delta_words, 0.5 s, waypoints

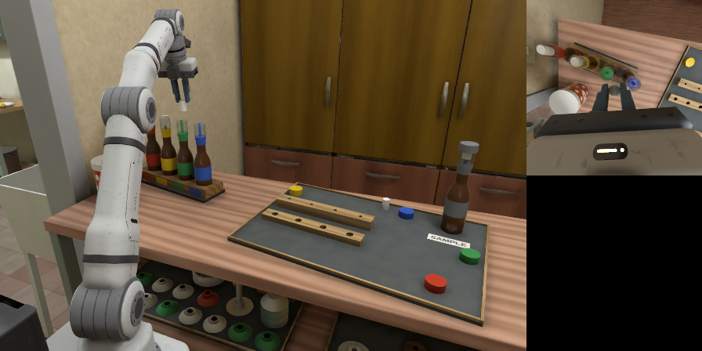R -255 207 1154, 3 97 23, 99 0 -15, 20. Base. Camera 1662, 0 38 93, 100 1 0

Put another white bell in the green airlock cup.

R left 17 down 31 away 29 ccw 1 close 5 B500500500
